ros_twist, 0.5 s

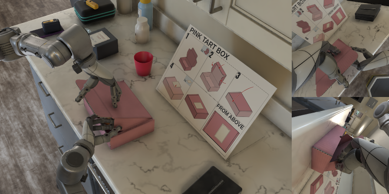R 616 -100 97, 98 -8 -19, 9 100 1, 0, tips 16 32 134, 24 47 133, 7 49 135, -11 72 131. L 598 -31 166, -34 3 -94, -85 41 32, 104, tips 9 10 133, 25 -113 135, 6 -113 135, -12 -113 131. Base. Camera 237 -742 976, 44 55 -71, 78 -62 0

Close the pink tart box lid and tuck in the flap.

right_twist: {linear: {x: 0.000, y: 0.000, z: 0.000}, angular: {x: 0.00, y: 0.00, z: 0.00}}
right_gripper: {position: 0.000}
right_thumb: {thumb_x: 0.000, thumb_y: -0.008, thumb_z: 0.004}
right_index: {index_x: 0.002, index_y: 0.006, index_z: 0.004}
right_middle: {middle_x: 0.000, middle_y: 0.000, middle_z: 0.000}
right_ring: {ring_x: 0.000, ring_y: 0.000, ring_z: 0.000}
left_twist: {linear: {x: 0.002, y: 0.001, z: 0.000}, angular: {x: 0.00, y: 0.00, z: 0.00}}
left_gripper: {position: 0.104}
left_thumb: {thumb_x: 0.000, thumb_y: 0.000, thumb_z: 0.000}
left_index: {index_x: 0.000, index_y: 0.000, index_z: 0.000}
left_middle: {middle_x: 0.000, middle_y: 0.000, middle_z: 0.000}
left_ring: {ring_x: 0.000, ring_y: 0.000, ring_z: 0.000}
cmd_vel: {linear: {x: 0.000, y: 0.000}, angular: {z: 0.000}}
